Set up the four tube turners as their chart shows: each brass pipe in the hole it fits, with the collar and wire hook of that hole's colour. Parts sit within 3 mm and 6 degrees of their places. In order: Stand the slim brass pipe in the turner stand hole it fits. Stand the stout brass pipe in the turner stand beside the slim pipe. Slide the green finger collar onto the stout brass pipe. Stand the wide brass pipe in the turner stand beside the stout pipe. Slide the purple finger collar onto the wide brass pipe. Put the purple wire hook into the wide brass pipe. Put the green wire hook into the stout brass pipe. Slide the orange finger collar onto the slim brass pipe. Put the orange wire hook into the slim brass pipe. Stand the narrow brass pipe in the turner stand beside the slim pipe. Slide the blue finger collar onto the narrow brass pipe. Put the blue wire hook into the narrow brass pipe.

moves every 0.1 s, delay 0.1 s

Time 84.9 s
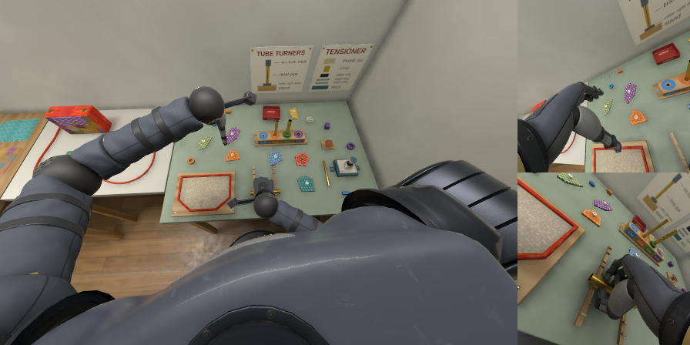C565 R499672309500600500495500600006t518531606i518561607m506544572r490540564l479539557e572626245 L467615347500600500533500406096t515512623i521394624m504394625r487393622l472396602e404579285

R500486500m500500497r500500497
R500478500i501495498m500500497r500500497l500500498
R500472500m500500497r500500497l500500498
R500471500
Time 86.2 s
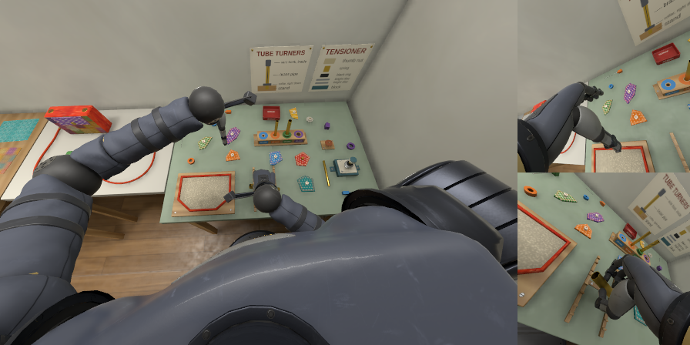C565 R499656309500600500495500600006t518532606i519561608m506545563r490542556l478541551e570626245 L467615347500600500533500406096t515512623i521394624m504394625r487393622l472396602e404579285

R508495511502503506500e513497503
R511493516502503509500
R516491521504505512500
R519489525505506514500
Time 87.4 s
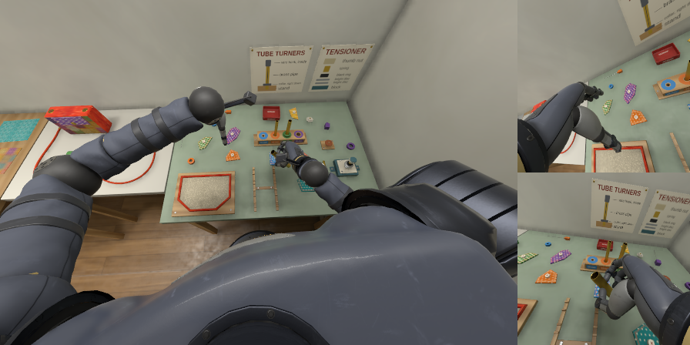C565 R518644338450584522522488597006t518532606i519561608m506545563r490543556l478542550e593617246 L467615347500600500533500406096t515512623i521394624m504394625r487393622l472396602e404579285

R520489528505506516500
R520489527505507515500
R520490528505507515500
R520490528505507516500
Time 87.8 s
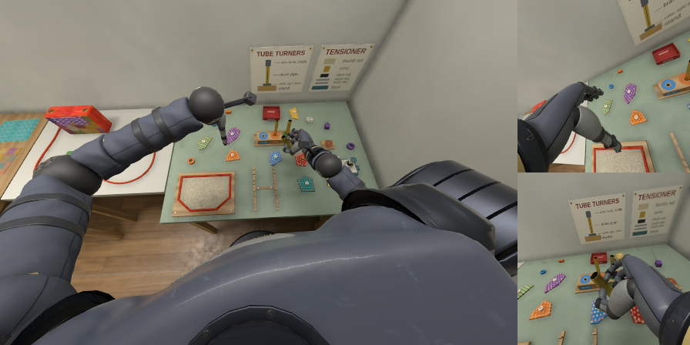C565 R526639350435568533534487593006t518532606i519561608m506545563r490543556l478542550e596615246 L467615347500600500533500406096t515512623i521394624m504394625r487393622l472396602e404579285

R519490528505507516500
R519491528505507516500
R519494528505507516500
R518499527505507516500
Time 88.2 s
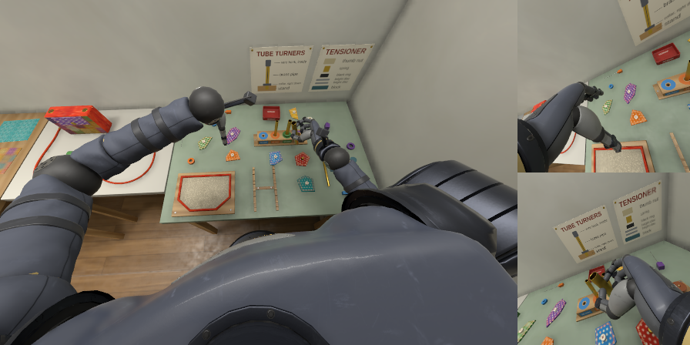C565 R534634363425548545546490588006t518532606i519561608m506545563r490543556l478542550e595616248 L467615347500600500533500406096t515512623i521394624m504394625r487393622l472396602e404579285

R517504526505507515500
R516508524505506514500
R513511520504505512500
R510511516503505510500
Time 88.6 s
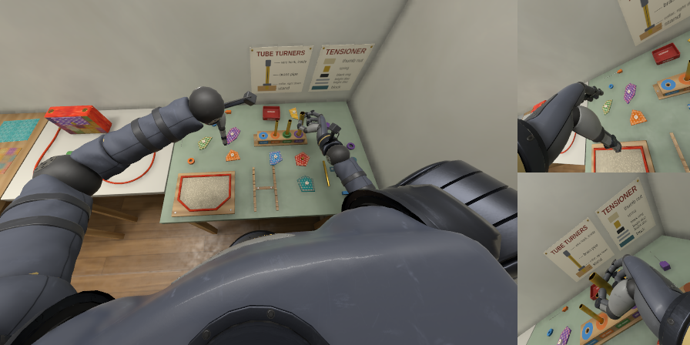C565 R542634375421526555556495583006t518532606i519561608m506545563r490543556l478542550e590619253 L467615347500600500533500406096t515512623i521394624m504394625r487393622l472396602e404579285

R507509511502504507500
R504506507501502504500
R502503503501501502500
hold
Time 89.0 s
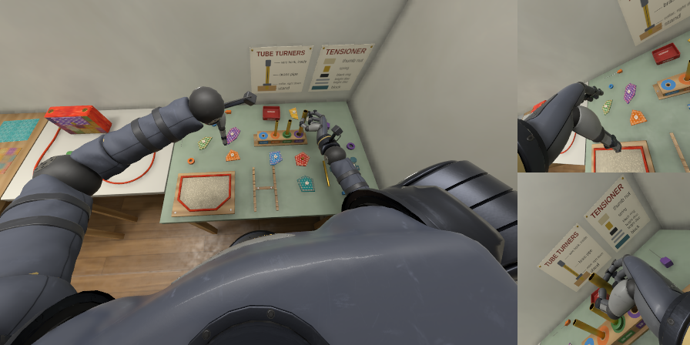C565 R545638381421515560560499580006t518532606i519561608m506545563r490543556l478542550e587621256 L467615347500600500533500406096t515512623i521394624m504394625r487393622l472396602e404579285

hold
hold
R499502500500500501500
R499505500500500502500
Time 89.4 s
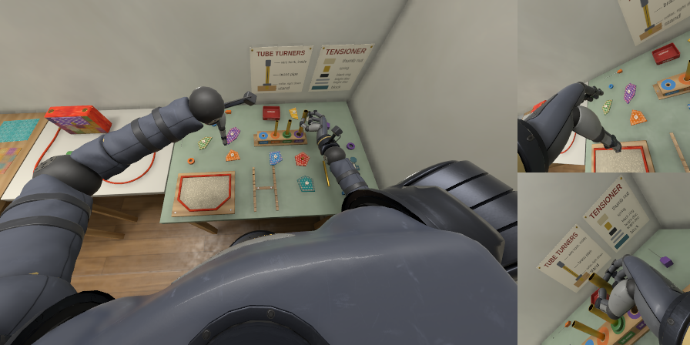C565 R545638381421514560561499580006t518532606i519561608m506545563r490543556l478542550e586621256 L467615347500600500533500406096t515512623i521394624m504394625r487393622l472396602e404579285

R499509500500500503500
R500511500501500503500
R500511500
R500509500500500501500
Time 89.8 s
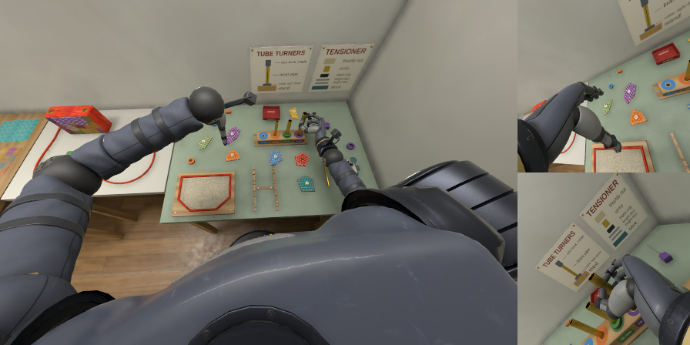C565 R545641381421511560561501579006t518532606i519561608m506545563r490543556l478542550e586622257 L467615347500600500533500406096t515512623i521394624m504394625r487393622l472396602e404579285

R499506499
R500504499
R500502500
hold
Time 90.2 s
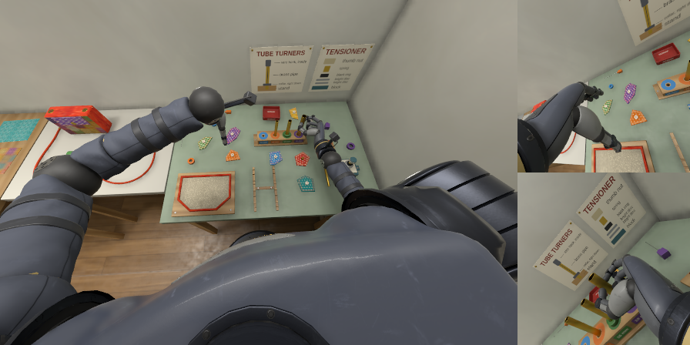C565 R545645381421510560561502579006t518532606i519561608m506545563r490543556l478542550e585622258 L467615347500600500533500406096t515512623i521394624m504394625r487393622l472396602e404579285

hold
hold
R500503499
R500506499
R500510500
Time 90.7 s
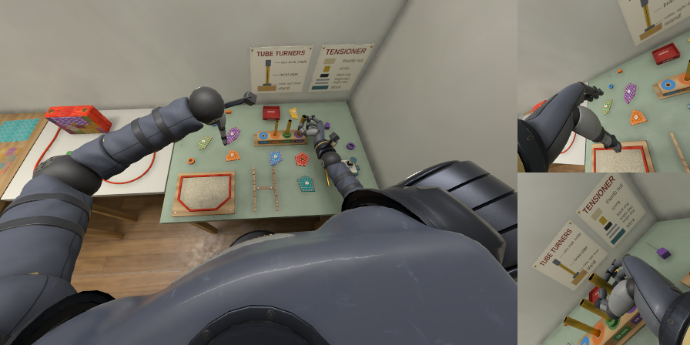C565 R545645381421510560561501580006t518532606i519561608m506545563r490543556l478542550e585622258 L467615347500600500533500406096t515512623i521394624m504394625r487393622l472396602e404579285

R500513500t500502499i500496499
R500510500t500501500i500499500
R499506500t500499500i500501500
R500502500t500497500i500502499
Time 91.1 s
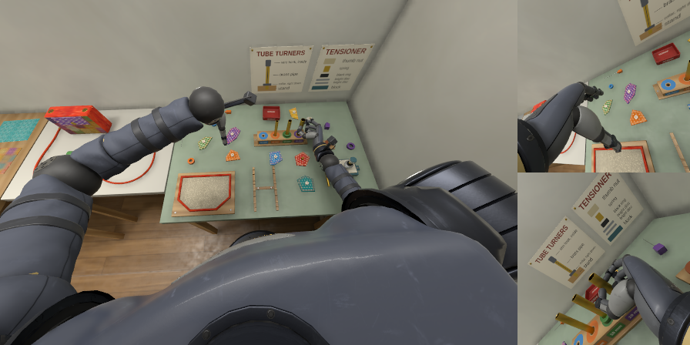C565 R545650381421510560561502580006t517532607i518561608m506545563r490543556l478542550e584622259 L467615347500600500533500406096t515512623i521394624m504394625r487393622l472396602e404579285

Rt500496500i500503499
Rt500495500i500504500
Rt499495500i499506500m500499505r500498504l500498504
Rm500499506r500499504l500499503
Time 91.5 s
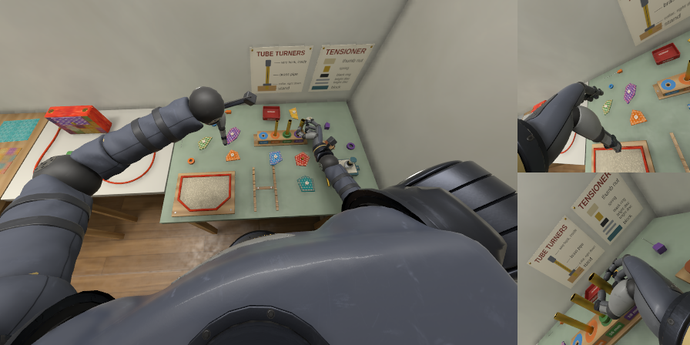C565 R545650381421510560561501580012t517528607i518565608m506545563r490543556l478542550e584622259 L467615347500600500533500406096t515512623i521394624m504394625r487393622l472396602e404579285

Rm500500506r500498507l501498506
R503499498m500500506r500500504l500499502
R508497496499501499500m500500505r500500504l501498503
R516495493496503498500m500500504r500500502l501499503
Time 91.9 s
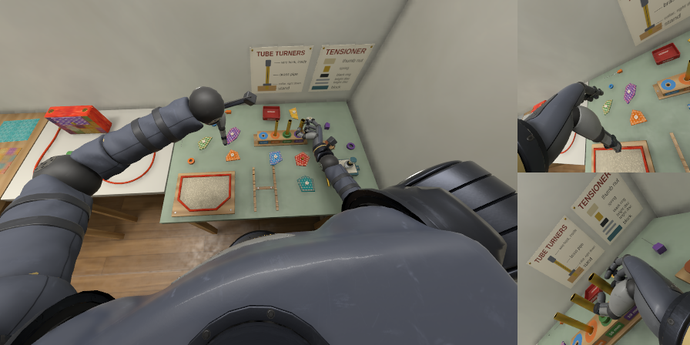C565 R545650381421511560561502580018t517524607i517569608m506544570r490541562l478540556e585622259 L467615347500600500533500406096t515512623i521394624m504394625r487393622l472396602e404579285

R523494489494504496500m500500502r500500502
R522495490494504496500
R517497493496503497500r500499501l500500501
R510498496498502498500r500499501
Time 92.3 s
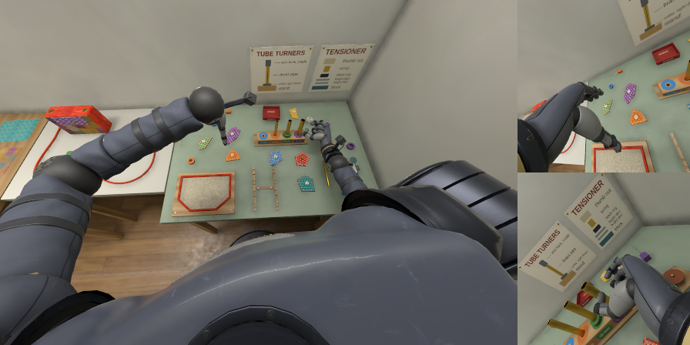C565 R554649377425519563565504576017t517524607i517569608m506544574r490541565l479539559e588621253 L467615347500600500533500406096t515512623i521394624m504394625r487393622l472396602e404579285

R504499499499501499500
hold
hold
hold
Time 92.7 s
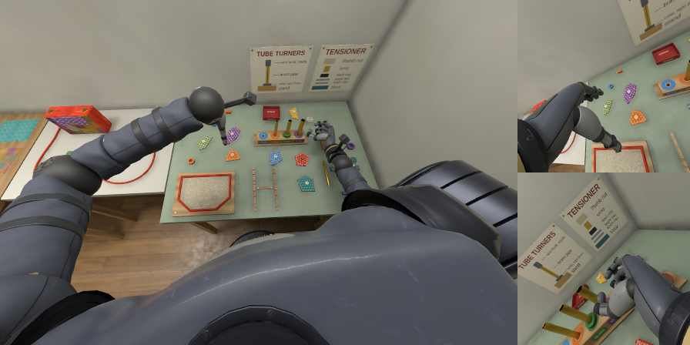C565 R557648376426521564566505575017t517524607i517569608m506544574r490540566l479539559e588620251 L467615347500600500533500406096t515512623i521394624m504394625r487393622l472396602e404579285

Rt500499502i499502503
Rt501494510i498510512
Rt502480517i497523517
Rt502471515i499530512
Rt499471507i500524504
Rt497483500i501513499
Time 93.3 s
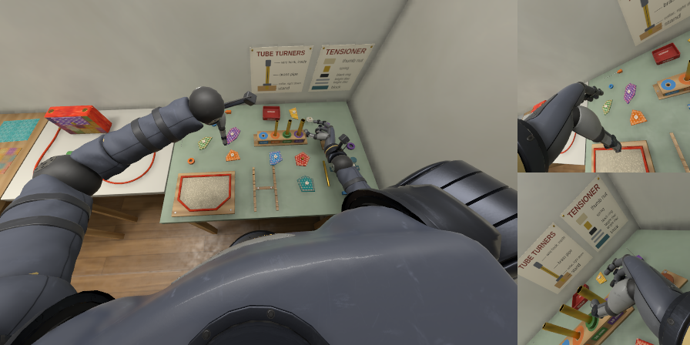C565 R557648376426521564566505575047t518506623i514593625m506544574r490540566l479539559e588620251 L467615347500600500533500406096t515512623i521394624m504394625r487393622l472396602e404579285

Rt497492498
hold
Rt499501500i500499500
R502500499499501500500t500511501i500491502
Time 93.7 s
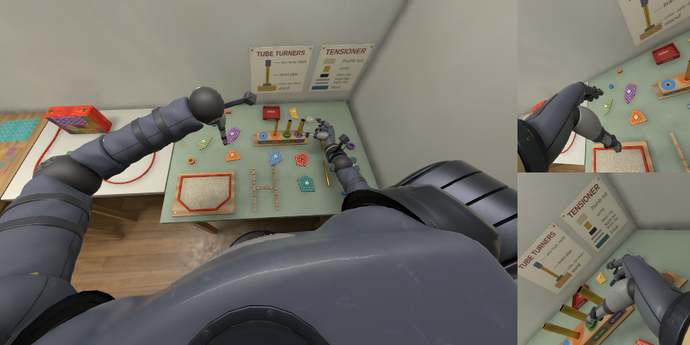C565 R557648376426521564566505575072t515488623i515606624m506544574r490540566l479539559e588620251 L467615347500600500533500406096t515512623i521394624m504394625r487393622l472396602e404579285

R505501499498502499500t500512501i500489501
R510501498496503497500t500514500i500484501
R516501496493505495500t500512500i500487500
R522501495491507494500t500513500i500487500e498500491
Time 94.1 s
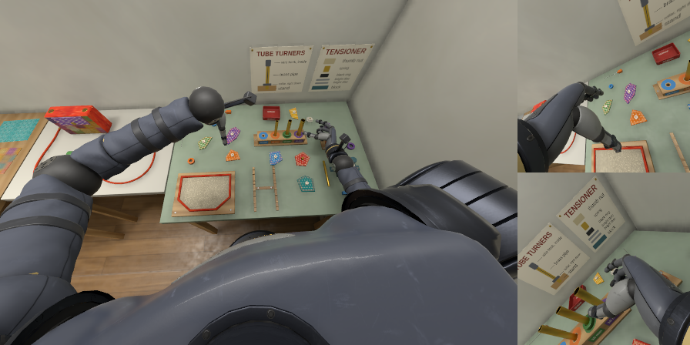C565 R559649376428525565568506573053t516501624i515593625m506544574r490540566l479539559e588620250 L467615347500600500533500406096t515512623i521394624m504394625r487393622l472396602e404579285

R527503495489508493500t500508500i500489500e498500492
R531503495487510492500t500507500i500495500e497501494
R532503494486510491500i500496500e496502497
R533503494486510491500t500503500e497502500
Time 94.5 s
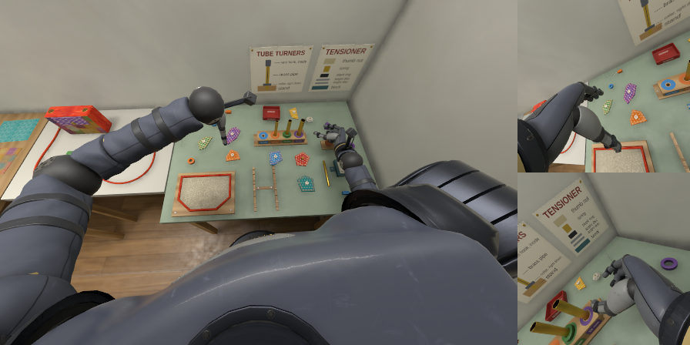C565 R571650374440542568577510563034t515513624i515579625m506544574r490540566l479539559e586620246 L467615347500600500533500406096t515512623i521394624m504394625r487393622l472396602e404579285

R533503494486511491500t500498500i500499500e498501504
R532503495486511491500t500503500i500495500l500501500
R532503495486510491500t500502500i500499500
R532504496486510491500t500505500i500496500
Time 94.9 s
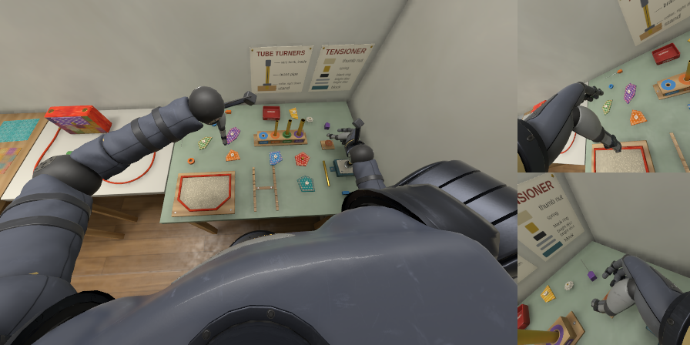C565 R586653371457563565587510548031t515514624i515577625m506544574r490540566l479539559e586621247 L467615347500600500533500406096t515512623i521394624m504394625r487393622l472396602e404579285

R532506496486510490500t500501500i500502500
R530508496486510491500
R528511496487510491500
R523512497488509492500e501500517
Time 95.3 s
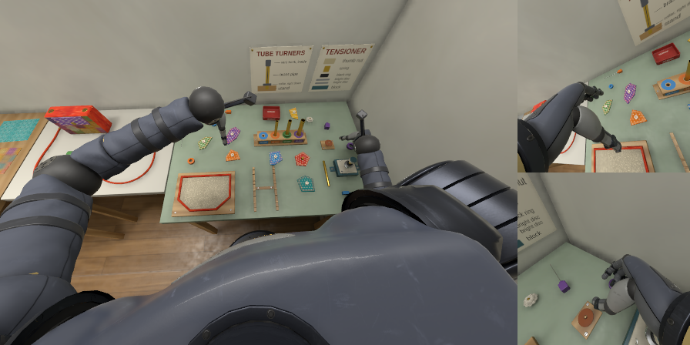C565 R600656368476580554594507532028t515517624i515576625m506544574r490540566l479539559e587621253 L467615347500600500533500406096t515512623i521394624m504394625r487393622l472396602e404579285

R518512498490508493500e501500516
R513510499493506495500
R508508499495504497500
R504504499497502498500
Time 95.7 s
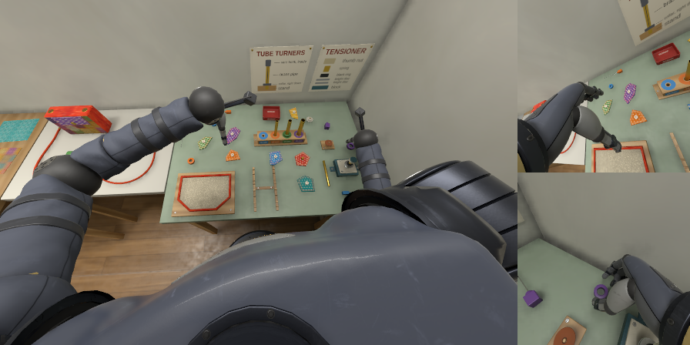C565 R609661367490589544598501520028t515517624i515577625m506544574r490540566l479539559e587621259 L467615347500600500533500406096t515512623i521394624m504394625r487393622l472396602e404579285

hold
R500500500
hold
hold
R500502500
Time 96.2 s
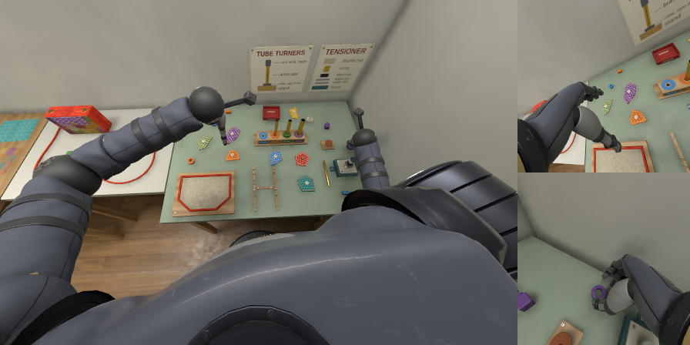C565 R610662367492591542598500519028t515517624i515577625m506544574r490540566l479539559e587621261 L467615347500600500533500406096t515512623i521394624m504394625r487393622l472396602e404579285

R500505500
R500510500
R500514500
R500515500
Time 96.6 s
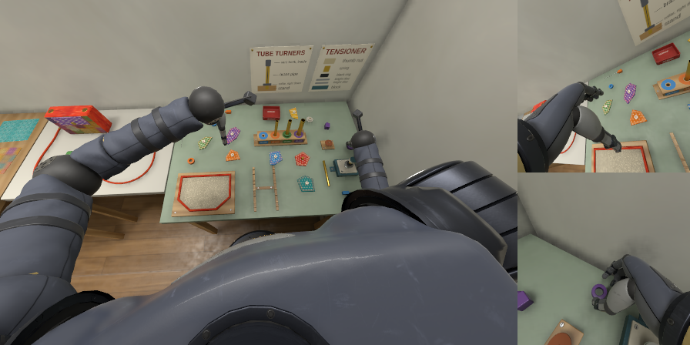C565 R610665367492591542598500519028t515517624i515577625m506544574r490540566l479539559e586621261 L467615347500600500533500406096t515512623i521394624m504394625r487393622l472396602e404579285

R500513500
R499509500
R499505500
R500502500
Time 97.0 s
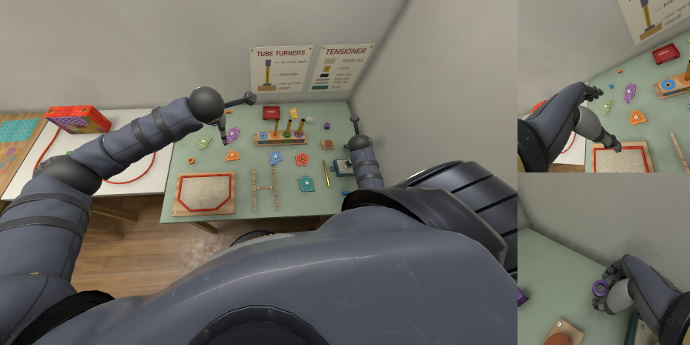C565 R610670367492591542598500519028t515517624i515577625m506544574r490540566l479539559e585622261 L467615347500600500533500406096t515512623i521394624m504394625r487393622l472396602e404579285

hold
Rt500505500i500495500
hold
Ri500495500
Rt499504500i500495500
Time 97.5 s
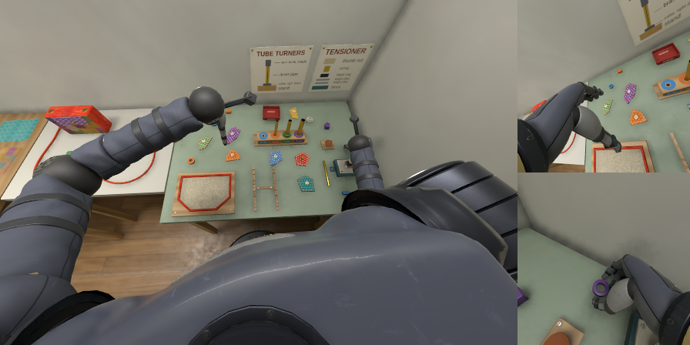C565 R610671367492591542598500519024t516520624i515573625m506544574r490540566l479539559e584622261 L467615347500600500533500406096t515512623i521394624m504394625r487393622l472396602e404579285

Rt499504500i500495500
Rt499504500i500498500
Ri500497499
Rt500508498i501492498m500500498r500500498l500500498
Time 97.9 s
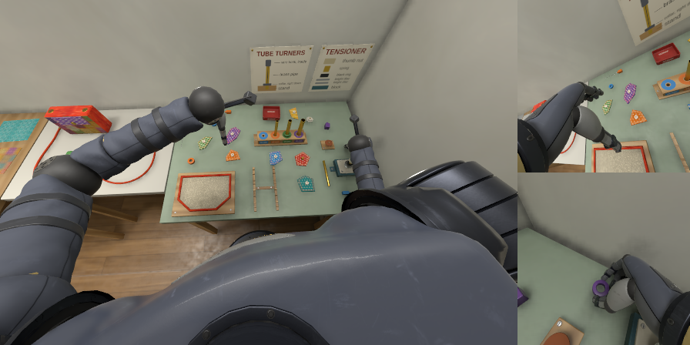C565 R610671367492591542598500519021t516521625i515571626m506544574r490540566l479539559e585622261 L467615347500600500533500406096t515512623i521394624m504394625r487393622l472396602e404579285

Rt500509498i501490498m500500497r500500497l501500497
R500499500t500510498i501490498m500500497
R500495500t500509499i501492499m500500497r500500497l501501498
R500487500t500506499i501495499m500500497r500500497l500500498
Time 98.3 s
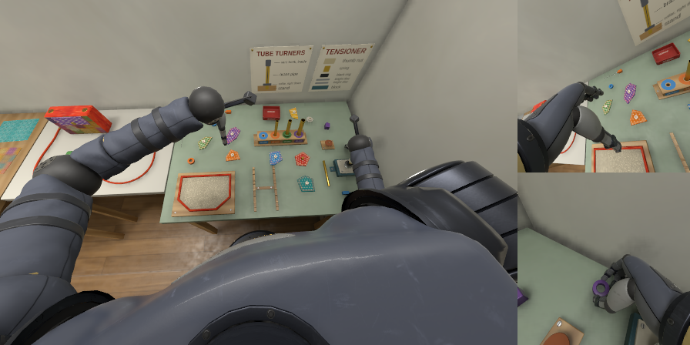C565 R610670367492591542598500519020t516522624i515569625m507544571r490540563l479539556e584622261 L467615347500600500533500406096t515512623i521394624m504394625r487393622l472396602e404579285

R500482500t500505499i500496499m500500497l500500498e507496499
R500483500t500504499r500501498l500500498
R500488500l500501500
R500494500r500501500
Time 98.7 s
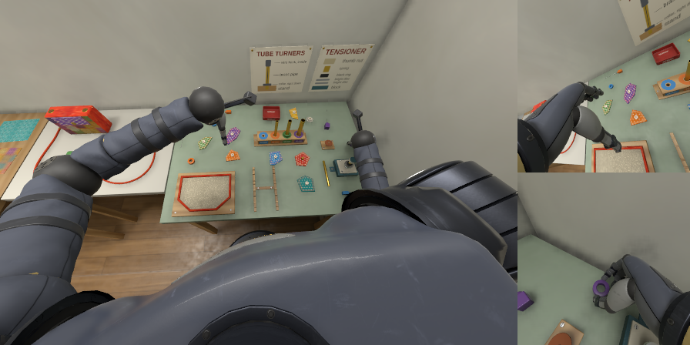C565 R610664367492591542598500519020t515522624i515570625m507544568r490541560l479540554e587621261 L467615347500600500533500406096t515512623i521394624m504394625r487393622l472396602e404579285

hold
hold
R497498500500498500500
R492495501500496500500
R487491502500493500500
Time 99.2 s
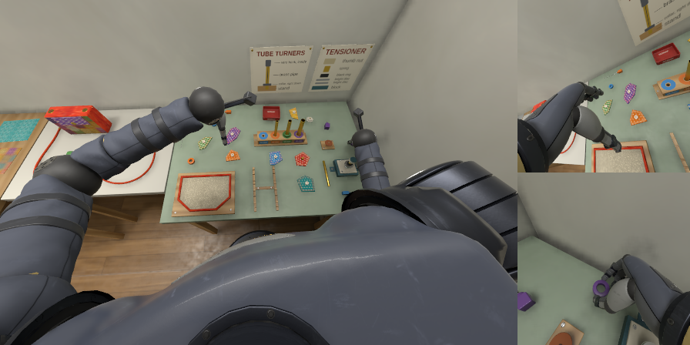C565 R610663367492591542598500520020t515522624i515570625m507544567r490541560l479541555e587621261 L467616347500600500533500406096t515512623i521394624m504394625r487393622l472396602e404579285

R482487504500491500500
R475483505500487500500
R470480506500485500500
R468479506500483501500e513493501
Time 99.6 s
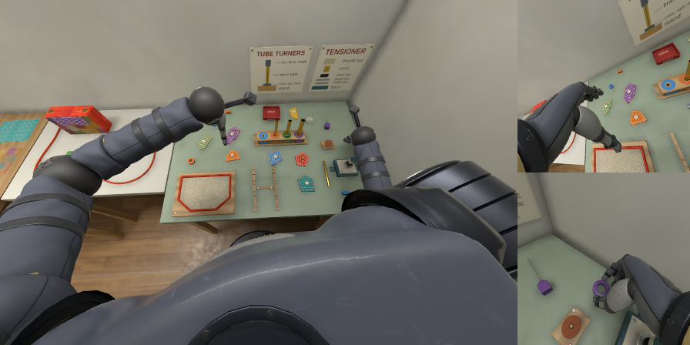C565 R602657369486591540594500533020t515522624i515570625m507544567r490541560l479541555e589620260 L467615347500600500533500406096t515512623i521394624m504394625r487393622l472396602e404579285

R467478507501482501500e515492503
R467477507501482500500e513492506
R466477507500483500500e511492509
R466477507500483500500e511492512
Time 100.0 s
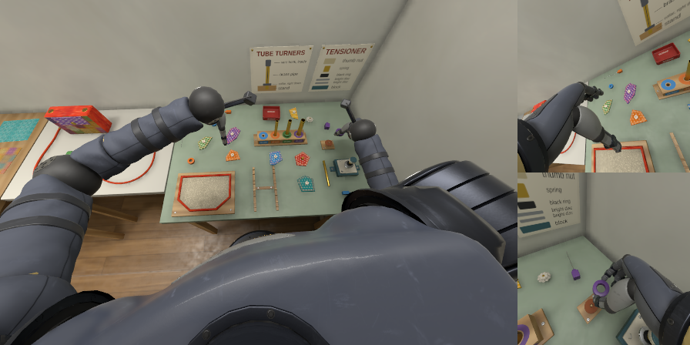C565 R587648371476590536583499556020t515522624i515570625m507544567r490541560l479541555e594617261 L467615347500600500533500406096t515512623i521394624m504394625r487393622l472396602e404579285

R466477507501482500500e511492513
R466477508501482501500e511491515
R467477508500482501500
R467480507500482500500
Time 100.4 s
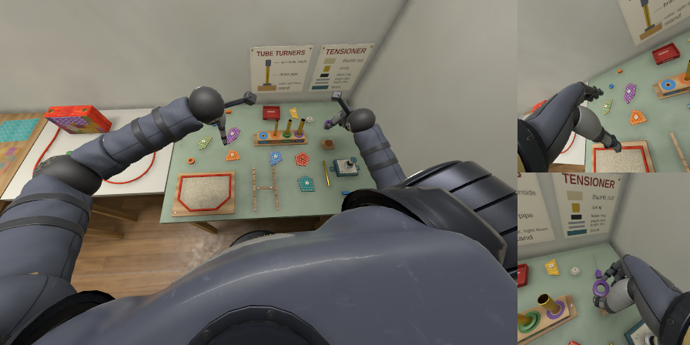C565 R572638374468590529566499575020t515522624i515570625m507544567r490541560l479541555e599613267 L467615347500600500533500406096t515512623i521394624m504394625r487393622l472396602e404579285

R466484507501483500500t501506499i501494499
R467491507501483500500t501505499i501496499
R470498507500484500500
R475504506500486501500t500506499i501495499
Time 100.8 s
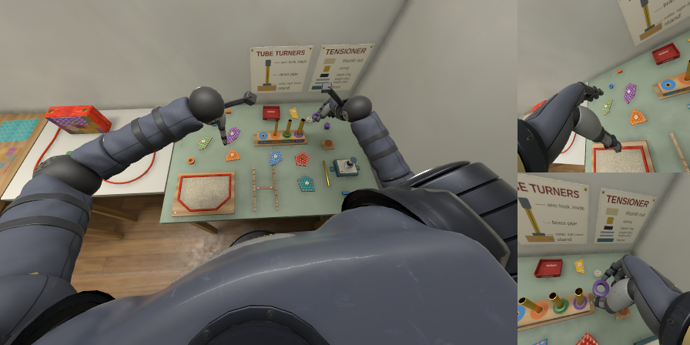C565 R557631377462590520544498590020t516522624i515570625m507544567r490541560l479541555e601610275 L467615347500600500533500406096t515512623i521394624m504394625r487393622l472396602e404579285

R480507505501489501500t500505500
R486508503501492500500t500505499
R491507501500495500500i500495500
Rt500505499
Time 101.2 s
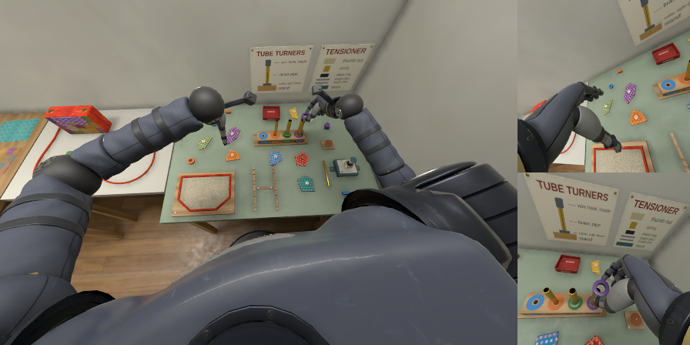C565 R548634379459590514528498596020t516522625i515570625m507544567r490541560l479541555e600609279 L467615347500600500533500406096t515512623i521394624m504394625r487393622l472396602e404579285

R499501500
hold
hold
R500501500
R500502500
